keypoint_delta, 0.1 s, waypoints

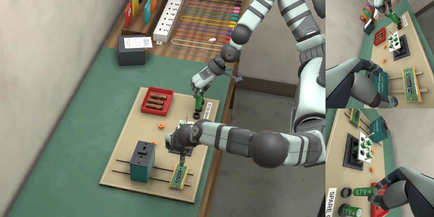R 154 1263 1502, -14 97 22, -86 -1 -51, 6, tips 13 25 104, 13 51 105, 5 37 56, -8 34 50. L 71 1238 1178, 0 100 0, 37 0 -93, 60, tips 12 -3 105, 20 -75 105, 5 -76 105, -9 -34 55. Base. Camera 2236, 1 66 75, 100 -2 0

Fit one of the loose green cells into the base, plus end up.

R496457486495499498505499503t501511497i502490497m500500498r500500498 L500500500498500504501500495t500500500i500500500m500500500r500500500 B501501500
